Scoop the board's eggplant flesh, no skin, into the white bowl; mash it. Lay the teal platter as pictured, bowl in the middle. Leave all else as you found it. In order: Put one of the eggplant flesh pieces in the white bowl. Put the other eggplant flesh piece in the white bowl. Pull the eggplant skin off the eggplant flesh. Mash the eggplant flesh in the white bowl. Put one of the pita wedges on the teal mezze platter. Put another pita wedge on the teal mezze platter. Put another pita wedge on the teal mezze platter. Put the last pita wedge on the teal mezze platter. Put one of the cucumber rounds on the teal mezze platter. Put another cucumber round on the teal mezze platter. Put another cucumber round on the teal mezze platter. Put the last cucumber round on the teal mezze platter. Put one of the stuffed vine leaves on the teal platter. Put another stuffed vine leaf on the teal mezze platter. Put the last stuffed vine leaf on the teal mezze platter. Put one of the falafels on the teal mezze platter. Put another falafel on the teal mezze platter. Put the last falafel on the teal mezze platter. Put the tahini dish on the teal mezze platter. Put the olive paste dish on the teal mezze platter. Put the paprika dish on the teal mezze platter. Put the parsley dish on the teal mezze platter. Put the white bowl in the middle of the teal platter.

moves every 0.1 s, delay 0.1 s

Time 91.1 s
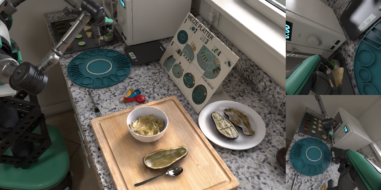C542 R454669521500600500510500600029t516516607i516578608m506543575r490541566l479539559e401669457 L438718610473592528421495439034t515486625i515420625m506455563r490457556l478458551e364658633

L532494458471519484500
L534497459470519486500
L535500459469519487500
L535503460469520489500e507534505
L534506462470519490500
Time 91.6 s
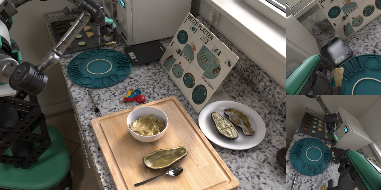C542 R454669522500600500510500600029t516516607i516578608m506543575r490541566l479539559e401669457 L457716587502599484404497471034t515486625i515420625m506455563r490457556l478458551e364668641

L529515468474516491500
L522525475479512493500
L513531487487506496500
L505532495
L500521499499500499500
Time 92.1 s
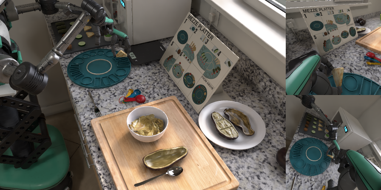C542 R454669522500600500510500600029t516516607i516578608m506543575r490541566l479539559e401669457 L470725571505584446400504496034t515486625i515420625m506455563r490457556l478458551e368689638

L499509500
hold
hold
L503505500500500502500
L504511500500500505500
